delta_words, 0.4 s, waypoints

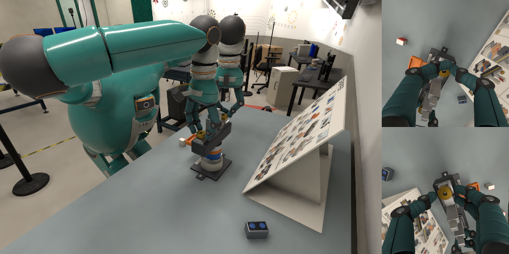R 26 264 439, 0 100 0, -60 0 80, 31, tips 0 -24 145, 12 24 147, -12 24 147. L 104 263 547, 1 100 0, 97 -1 -25, 5, tips 0 15 144, 12 4 138, -12 -18 146. Base. Camera 433, -1 50 87, 100 2 0

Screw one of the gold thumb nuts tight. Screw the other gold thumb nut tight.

R left 1 near 2 tipaway 0 close 1t500500500i500500500m500500500 L left 6 down 2 near 10 tipnear 1 cw 20 close 5t500484493i500497503m500516495 B500500500
